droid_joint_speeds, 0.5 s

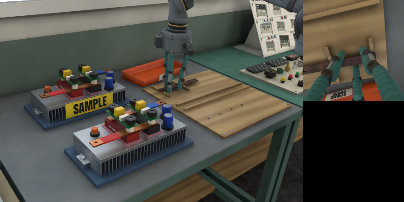R joints 62 34 68 60 -16 61 -53, 93 -618 27, 1 1 -100, 86 51 1, 41. Torso joints 803. Camera 829 139 494, -58 -68 -45, -78 63 6

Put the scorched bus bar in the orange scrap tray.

[0.00, 0.00, 0.00, 0.00, 0.00, 0.00, -0.01, 0.79, 0.000]
